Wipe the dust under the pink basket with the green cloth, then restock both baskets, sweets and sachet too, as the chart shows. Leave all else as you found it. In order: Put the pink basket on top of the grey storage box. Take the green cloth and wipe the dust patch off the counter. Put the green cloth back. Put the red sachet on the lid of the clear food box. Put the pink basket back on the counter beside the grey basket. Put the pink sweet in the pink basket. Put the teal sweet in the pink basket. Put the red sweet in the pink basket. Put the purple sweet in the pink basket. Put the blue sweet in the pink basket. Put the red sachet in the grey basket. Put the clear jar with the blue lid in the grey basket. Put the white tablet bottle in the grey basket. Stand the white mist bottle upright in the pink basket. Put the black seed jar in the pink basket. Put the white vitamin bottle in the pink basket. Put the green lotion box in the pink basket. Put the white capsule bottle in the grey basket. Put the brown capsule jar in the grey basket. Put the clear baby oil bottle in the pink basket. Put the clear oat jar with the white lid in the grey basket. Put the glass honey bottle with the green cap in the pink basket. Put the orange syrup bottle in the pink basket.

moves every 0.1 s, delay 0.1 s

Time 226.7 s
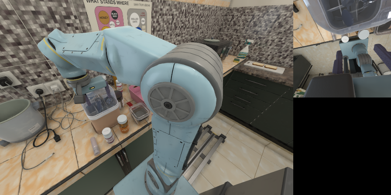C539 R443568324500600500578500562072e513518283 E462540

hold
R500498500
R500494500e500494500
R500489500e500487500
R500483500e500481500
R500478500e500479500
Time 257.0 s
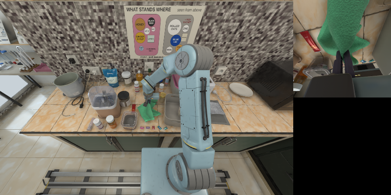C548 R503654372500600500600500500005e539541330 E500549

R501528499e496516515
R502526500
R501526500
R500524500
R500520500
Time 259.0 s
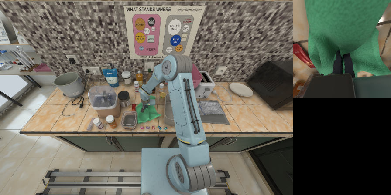C548 R498671375500600500600500499005e530554341 E500549

R522503508
R524503498
R522503489
R516503482
R507503478
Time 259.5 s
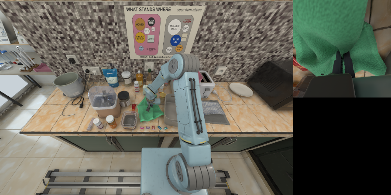C548 R508672375500600500600500499005e537553341 E500549

R497503477
R487503481e489497496
R481503487
R477503496
R476503504
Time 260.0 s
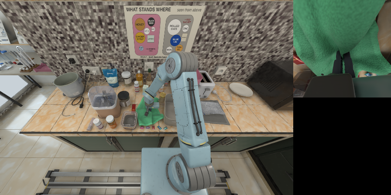C548 R503672366500600500600500499005e533550338 E500549

R480503512
R487503519
R497503523
R507503522
R517503517
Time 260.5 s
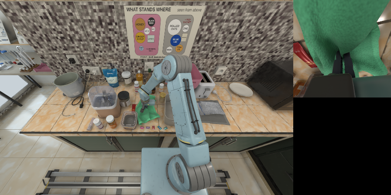C548 R497671374500600500600500499005e530554341 E500549

R522503511
R522503503
R519503497
R512503496
hold
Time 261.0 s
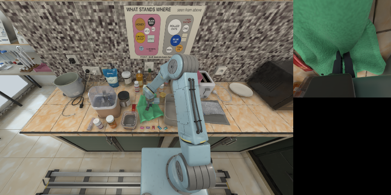C548 R506671377500600500600500499005e536554342 E500549

hold
hold
R501493500
R501482500
R501466500
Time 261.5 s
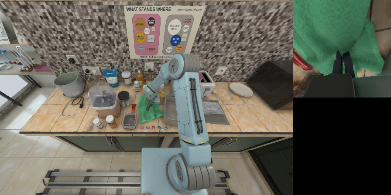C548 R507669377500600500600500499005e537553341 E500549

R500452500e514473477
R502443499500500500500e516470472
R505439499500501500500
R510438497500503500500
R516439496500505500500
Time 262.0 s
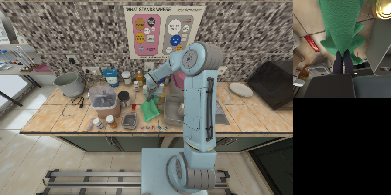C548 R509641376500600501600500498005e544539328 E500549

R521441494499507500500
R526444493499509500500
R536452490500513500500
R546461487500516500500
R552470484499519500500
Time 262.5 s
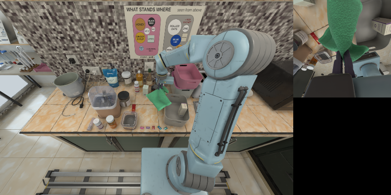C548 R524612372500600501598500480005e549525306 E500549

R557478483499520500500
R560487482500521500500
R561495481500522500500
R561499482500522500500
R561500482500522500500
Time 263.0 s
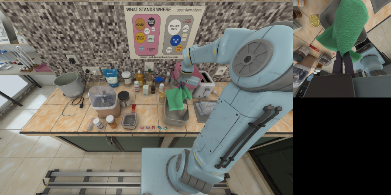C548 R555604362500600500583500445005e553519289 E500549

R561500482500522500500
R561500482500522499500
R561500481499522499500
R561500481499522500500
R560504482500521500500e520504502
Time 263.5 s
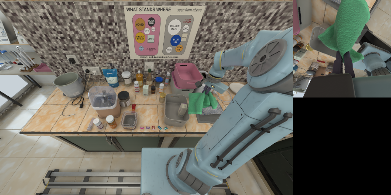C548 R588604353500600500554500416005e559519285 E500549

R560509482500521500500
R558516483500521499500
R554524484500519499500
R549533485500518500500
R543541486500516500500
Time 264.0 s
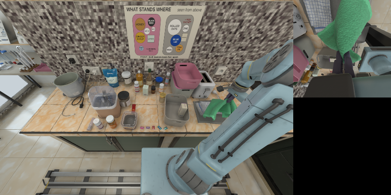C548 R620612343500600500519500402005e571522289 E500549

R534551489500512499500
R525557493500509499500
R515557495500506500500
R508555497500504500500e529522518
R503545499e523519514
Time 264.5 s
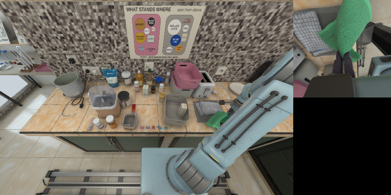C548 R635641339499600500501500400005e589532299 E500549

R501535500
R499531500
R499530500
R500529500
R500528500
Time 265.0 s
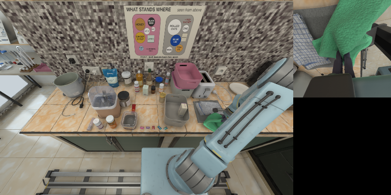C548 R635660339500600500500500400005e599542307 E500549

R500526500
R499522500
R499513500
hold
hold
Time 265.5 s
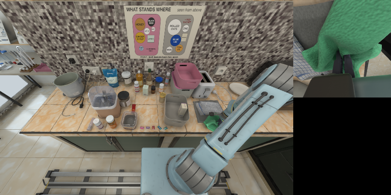C548 R635670339500600500500500400005e604550311 E500549

R500500500500501500540
hold
hold
hold
hold
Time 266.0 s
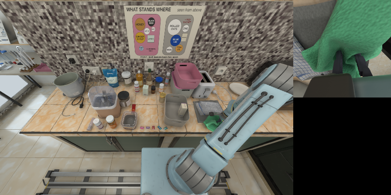C548 R635670339500600500499500400033e604549312 E500549

hold
R500499501
R498492504500499500500
R494484508500498500500
R484478508500495500500
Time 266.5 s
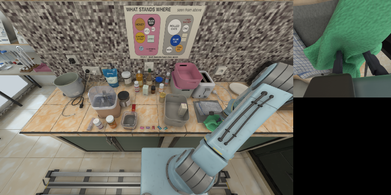C548 R634668340500600500500500400045e603549311 E500549

R474476506500493500497
R460474506501490501500
R450474508501486502500
R444474508501484502500
R443474508500484501500
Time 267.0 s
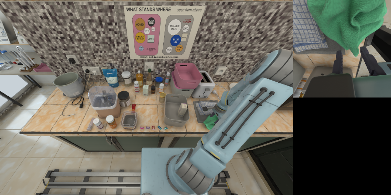C548 R615654344498600501519501402042e590537308 E500549

R444474508500485501500e468480486
R443475509500485502500e471482485
R444476508500485502500
R442478509500484502500
R440485508500483502500
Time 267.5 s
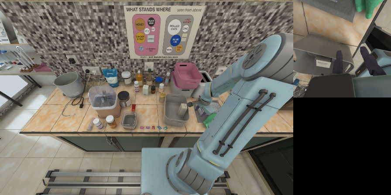C548 R583641348496600500547502412042e572526301 E500549

R440492508500483502500
R438498509500483503500
R437500509500483503500
R438502509500483502500
R438503509500483502500
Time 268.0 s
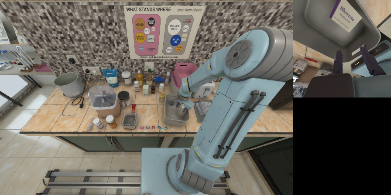C548 R550638352493600499572504431042e559524301 E500549

R438503509499483502500
R439503509499483502500
R439507509500483502500e482511524
R440511509500484502500e481515527
R440515508499484501500e477518530
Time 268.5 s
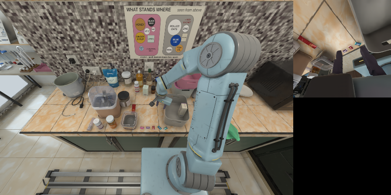C548 R516641357491599495590506458042e549528311 E500549

R441517508499484501500
R440519508499484502500
R442520508499484502500
R443519508500484501500
R446520507500485501500
